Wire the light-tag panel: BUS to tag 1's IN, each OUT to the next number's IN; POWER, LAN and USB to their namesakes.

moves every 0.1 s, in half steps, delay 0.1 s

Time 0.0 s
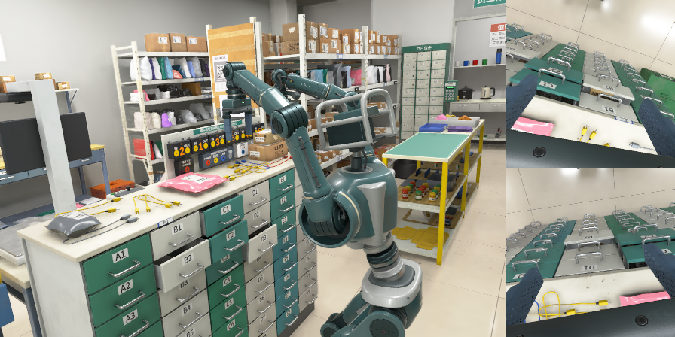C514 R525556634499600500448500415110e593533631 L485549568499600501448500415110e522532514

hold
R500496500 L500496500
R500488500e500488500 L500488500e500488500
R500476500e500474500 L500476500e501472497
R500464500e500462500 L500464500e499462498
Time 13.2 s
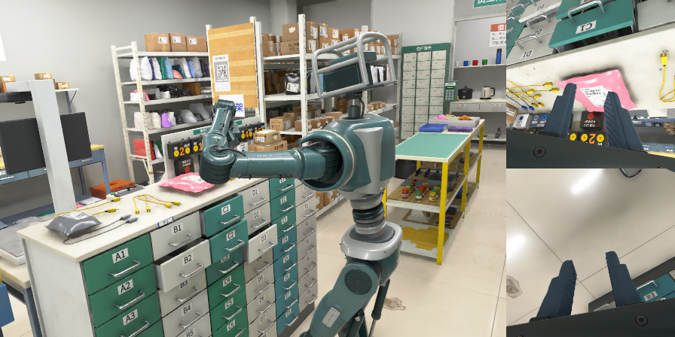C514 R617735649500600500414500450034e639610664 L465569589483582555404500471031e470554490

B530471466
B532468463
B535466459
B537464457
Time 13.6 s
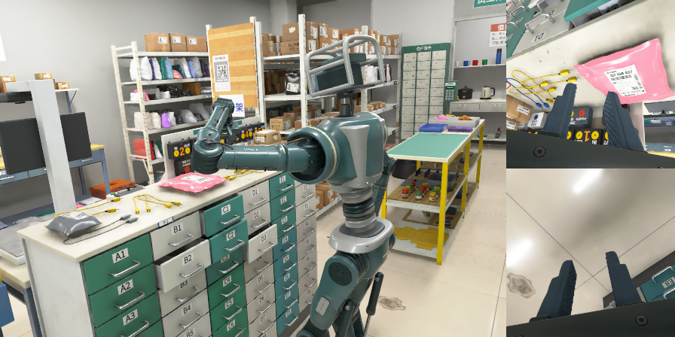C514 R623735663500600500409500459034e646610675 L465569619489582556402500481031e461554520

B538463456
B538462455
B537462455
B536464457
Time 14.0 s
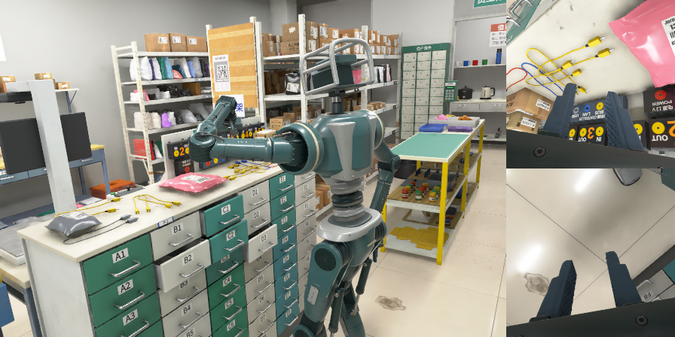C514 R633735680500600500404500472034e658610689 L471569658497582557400500495031e453554560

B535466459
B533468462
B529471466
B525475470
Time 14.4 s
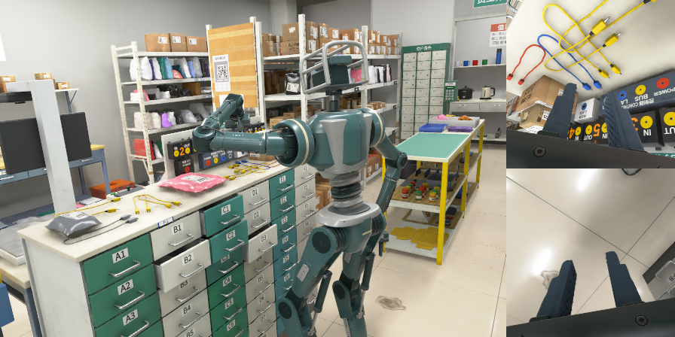C514 R644735694500600500401500484034e670610700 L481569694504582557400500507031e450554599

B522479474
B518483479
B513488485
B507493492
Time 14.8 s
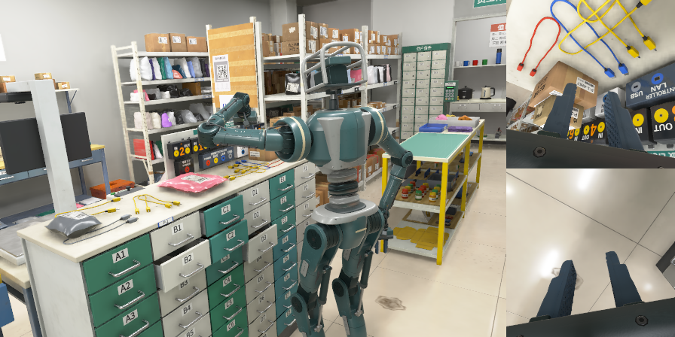C514 R653735703500600500400500492034e679610707 L490569716509582557401500516031e451554623

L499498496
hold
hold
hold
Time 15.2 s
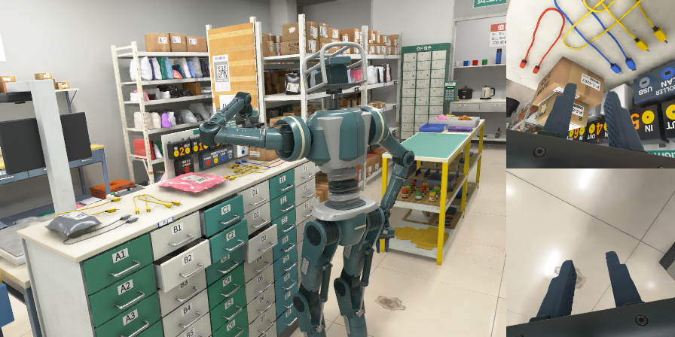C514 R654735704500600500400500494034e681610708 L491569719510582557401500517031e452554628

hold
hold
hold
L514506512500502500500
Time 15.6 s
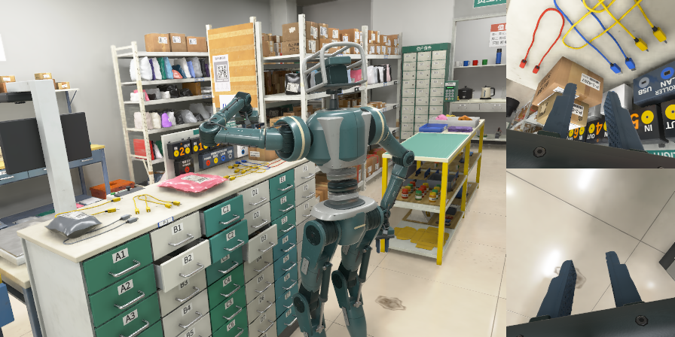C514 R654735704500600500400500494034e680610708 L491569719510582557401500517031e452554628

L529514526498504501500
L548522544498506501500
L563526558496510501500
L576532566494514502500
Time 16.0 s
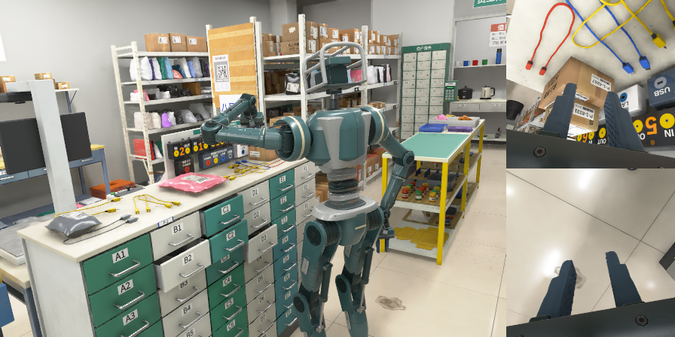C514 R654735704500600500400500494034e680610708 L499573726512583555402500521031e453554635

L582536572494518502500e536500593
L585538574494520502500e544500593
L582536572494520502500e552504590
L582536572494520502500e560508588
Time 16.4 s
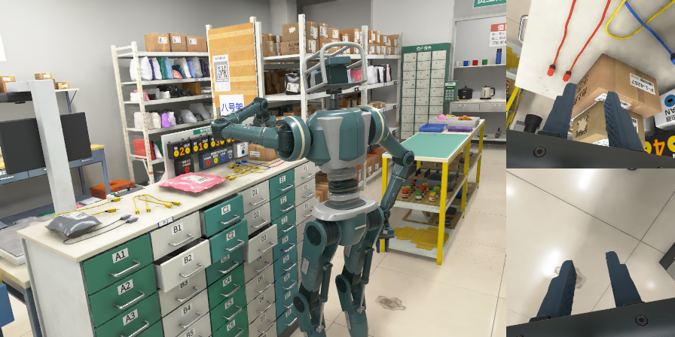C514 R654735704500600500400500494034e681610708 L517581742518586548406500534031e461554656

L585536574494520502500e570508587
L585536574495520504500e576510581
L580538571497518503500e580510573
L565548559497514503500
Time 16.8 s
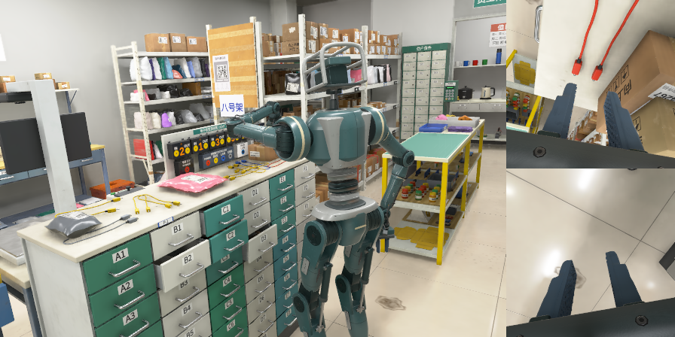C514 R654735704500600500400500494034e681610708 L536589759523588541412500548031e477556676

L548556544498510501500
L525552526500506500500
L509538510
L503518501
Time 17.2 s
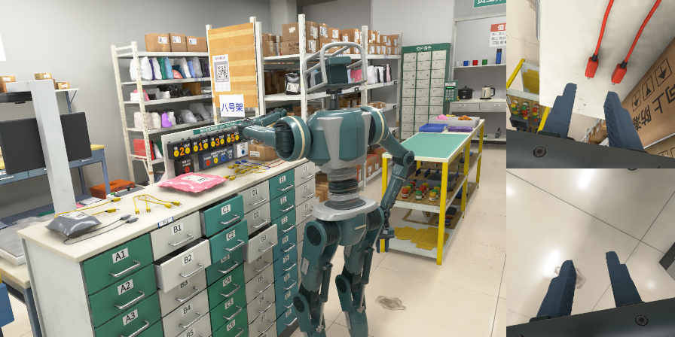C514 R654735704500600500400500494034e681610708 L545600767524589538416500554031e489561685

hold
L498500501
L498500501500502500500
hold
hold
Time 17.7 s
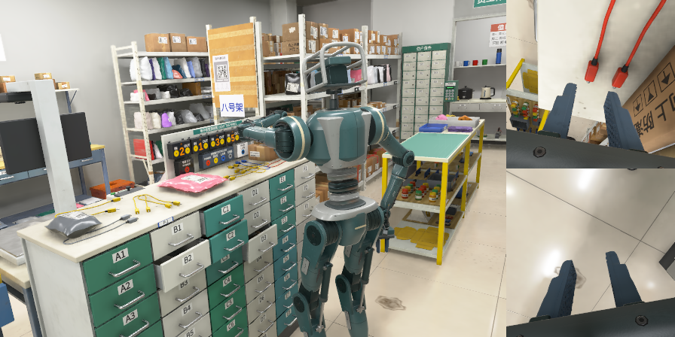C514 R654735704500600500400500494034e680610708 L545602767525589538416500554031e489562685

L506518506502500499496
L511534515502500499491
L512546517501500497500
L511550513503500497500
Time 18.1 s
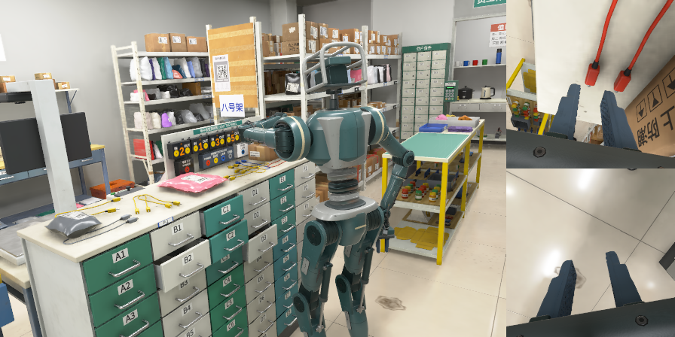C514 R654735704500600500400500494034e680610708 L546605769525589539416500554022e490564686

L506540506
L503526501
L500514500
hold
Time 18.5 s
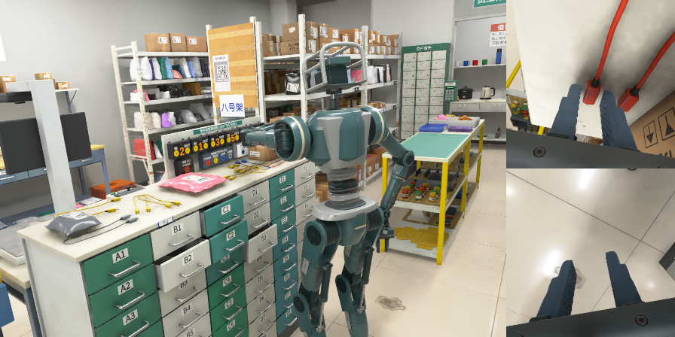C514 R654735704500600500400500494034e680610708 L548614771526588540416500554022e491570686

hold
L500500500500500500477
hold
hold
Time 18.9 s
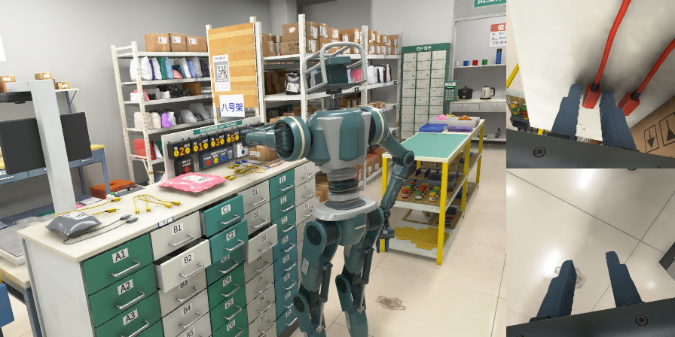C514 R654735704500600500400500494034e680610708 L548615771526588540416500554017e491570686

hold
hold
hold
L500490500
L501480497e498484501
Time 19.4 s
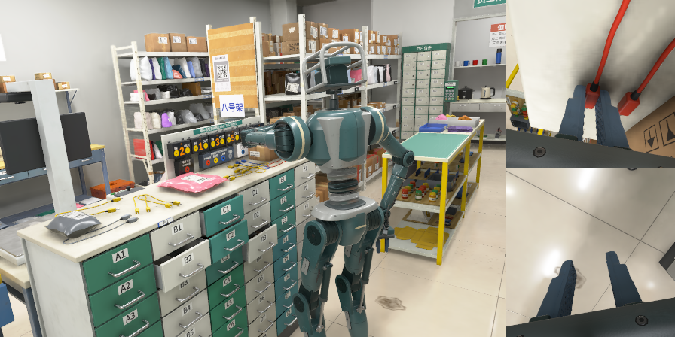C514 R654735704500600500400500494034e680610708 L548615771526588540416500554013e491570686

L503470497e498478501
L503462497e497478499
L501450496e498472501
L500442494500498500500
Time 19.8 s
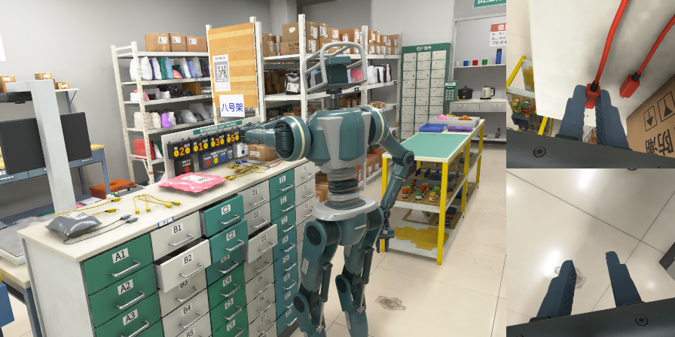C514 R654735704500600500400500494034e680610708 L548607770526588540416500554013e491566686

L500432494
L500420494500498500500
L500410494502498499500
L502400493505498496500
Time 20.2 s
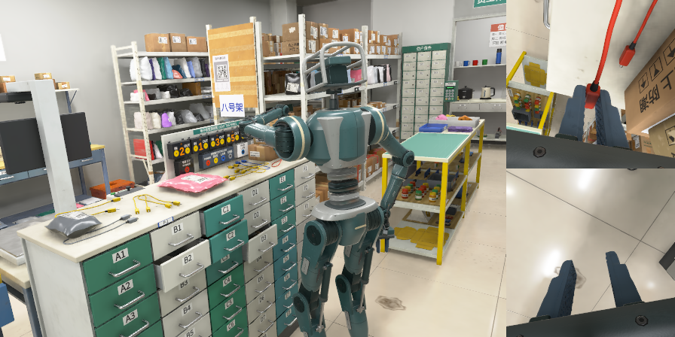C514 R654735704500600500400500494034e680610708 L548591768526588541415500553013e491558686

L499390492509496495500e494446487
L498382492511496494500e495442485
L498376492513496494500e500446485
L498376492512496492500e505448488
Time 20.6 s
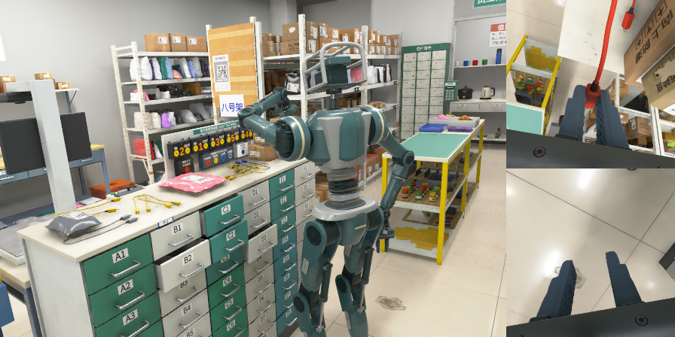C514 R654735704500600500400500494034e680610708 L548566766528583547414500551013e490547684

L496376493516496491500e501450485
L496376493520496489500e501452483
L496376495522494489500e502454480
L496374495523494486500e502458480
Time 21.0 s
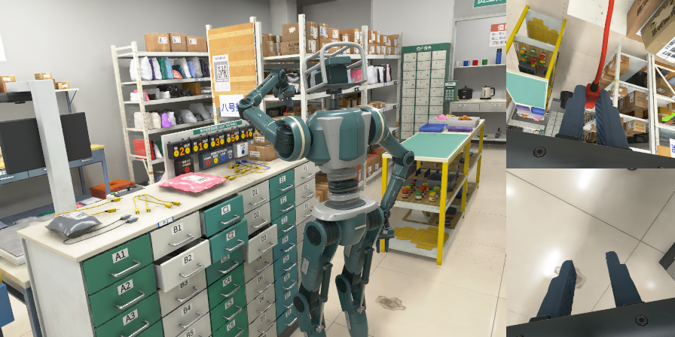C514 R654735704500600500400500494034e680610708 L547538764532574559412500548013e491536680

L493374492525496486500e500460479
L487380485525496488500
L473396475522494489500
L459416465518494490500
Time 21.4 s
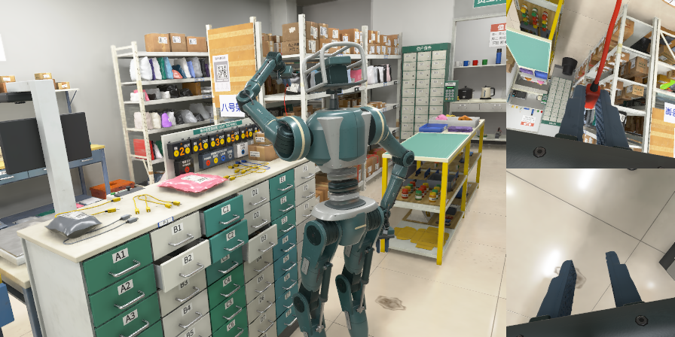C514 R654735704500600500400500494034e680610708 L545511761536559572411500545013e491527676

L452430461517494493500
L449434458515494493500
L445436454513496494500
L440442450511496494500e464488455
